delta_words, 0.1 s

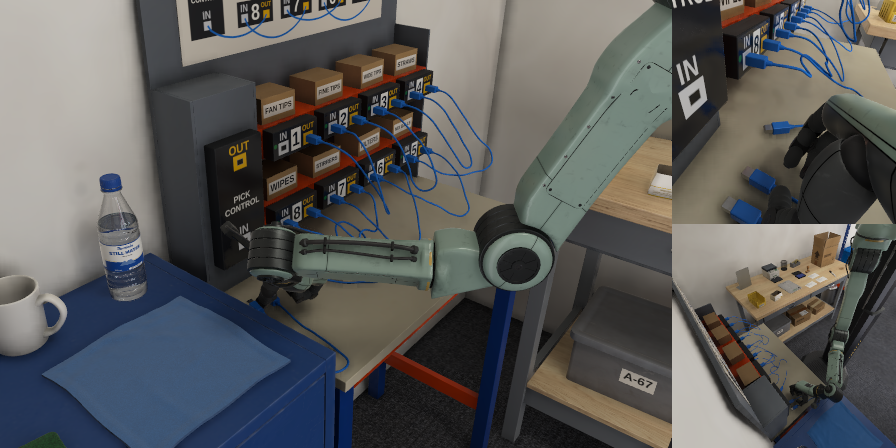R -92 685 966, -34 89 30, 66 0 75, 12, tips 23 34 129, 23 78 130, 8 52 90, -14 48 80. Base. Camera 714, 1 48 88, 100 -2 0

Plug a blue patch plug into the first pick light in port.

R left 2 down 19 near 1 ccw 3 close 1t500500501i500500500m500500500r500500500 B500500500
